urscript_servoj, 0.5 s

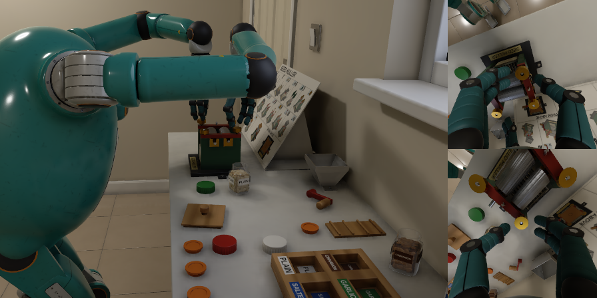R joints 101 46 -60 94 -87 101 -135, 491 -70 976, -3 2 -100, 90 44 -2, 40, tips 0 -29 146, 12 28 147, -12 28 147. L joints 115 52 -78 109 -78 85 131, 435 57 975, 2 -2 -100, 65 76 0, 39, tips 0 28 145, 12 -28 146, -12 -28 147. Torso joints 435. Base. Camera -103 -1102 1284, 45 84 -32, 89 -46 2
servoj([1.7627, 0.7966, -1.0444, 1.6462, -1.5189, 1.7629, -2.3600]) # right
rq_move(175) # right
set_thumb([0.000, -0.029, 0.146]) # right
set_index([0.012, 0.028, 0.147]) # right
set_middle([-0.012, 0.028, 0.147]) # right
servoj([2.0010, 0.9061, -1.3641, 1.9008, -1.3681, 1.4921, 2.2829]) # left
rq_move(176) # left
set_thumb([0.000, 0.028, 0.145]) # left
set_index([0.012, -0.028, 0.146]) # left
set_middle([-0.012, -0.028, 0.147]) # left
set_torso([0.435])
set_base([0.000, 0.000, 0.0000])

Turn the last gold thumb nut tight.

servoj([1.7414, 0.8050, -1.0411, 1.6721, -1.5379, 1.7462, -2.6817]) # right
rq_move(174) # right
servoj([2.0012, 0.9099, -1.3874, 1.8973, -1.3561, 1.4615, 2.6713]) # left
set_index([0.012, -0.027, 0.146]) # left
set_middle([-0.012, -0.027, 0.146]) # left
